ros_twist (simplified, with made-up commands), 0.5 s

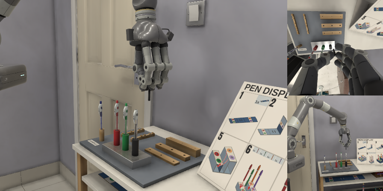R 669 -189 1015, 8 -10 -99, 56 -81 13, 3, tips 0 -15 176, 30 8 177, 0 12 179, -30 9 178. Base. Camera 648 -931 1118, 1 98 -19, 100 0 3

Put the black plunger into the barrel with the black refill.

twist: {linear: {x: -0.060, y: -0.041, z: -0.004}, angular: {x: 0.00, y: 0.00, z: -0.33}}
gripper: {position: 0.000}
thumb: {thumb_x: 0.000, thumb_y: 0.000, thumb_z: 0.000}
index: {index_x: 0.000, index_y: 0.000, index_z: 0.000}
middle: {middle_x: 0.000, middle_y: 0.000, middle_z: 0.000}
ring: {ring_x: 0.000, ring_y: 0.000, ring_z: 0.000}
cmd_vel: {linear: {x: 0.000, y: 0.000}, angular: {z: 0.000}}
